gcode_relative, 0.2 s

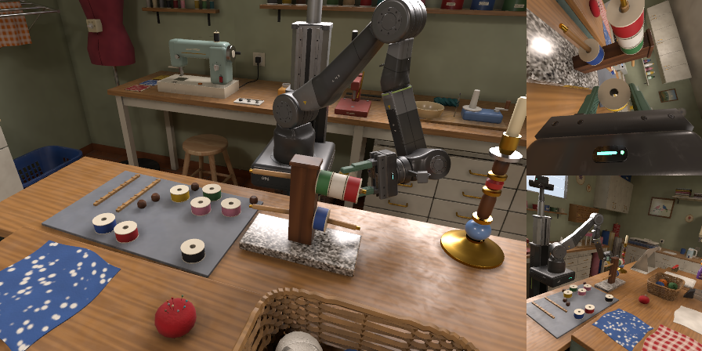R 430 219 138, 52 -85 -11, -12 -20 97, 52. Base. Camera 1212 255 570, -84 -27 -48, -31 95 0

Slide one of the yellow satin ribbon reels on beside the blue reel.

G91 G1 X13.0 Y24.1 Z-17.0 A-5.8 B7.9 C7.1 S42.5
